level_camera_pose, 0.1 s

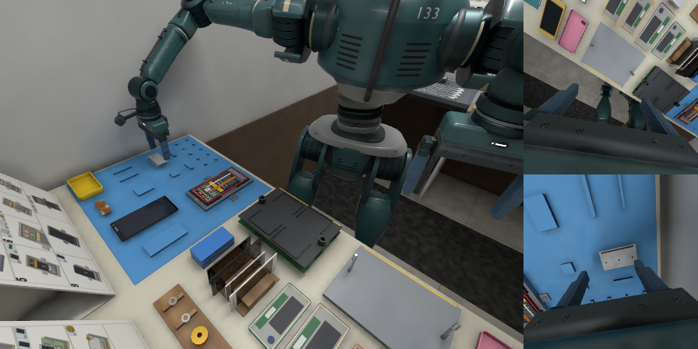R -329 485 724, 1 100 0, -72 1 69, 81. L 296 260 283, 0 100 0, -92 0 40, 110. Base. Camera 532, 2 62 78, 100 -3 0
R418621431501600500428501569081 L574565321500600500408500540110 B500500500

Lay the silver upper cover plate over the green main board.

R413624433500600500428500569081
